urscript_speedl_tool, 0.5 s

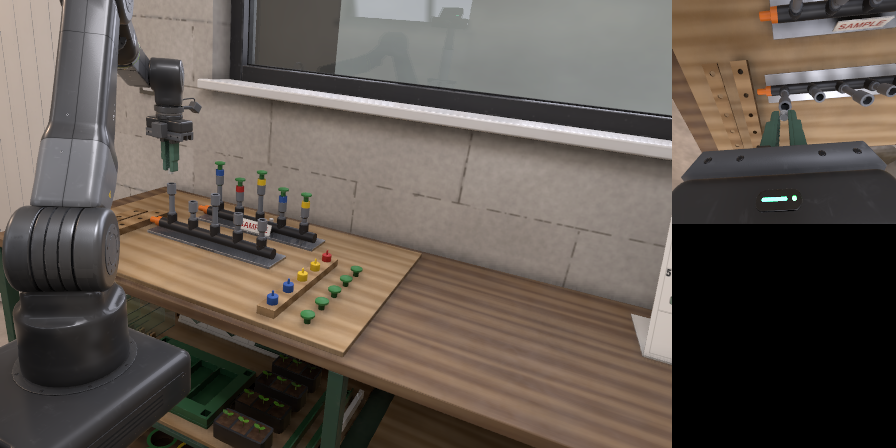R -395 313 1190, 0 100 0, 91 0 -41, 12. Base. Camera 508, 3 34 94, 100 -10 0

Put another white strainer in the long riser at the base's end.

speedl(in_tool([0.000, 0.004, 0.000, 0.00, 0.00, 0.00]), a=5)
rq_move(235)
set_base([0.000, 0.000, 0.000])
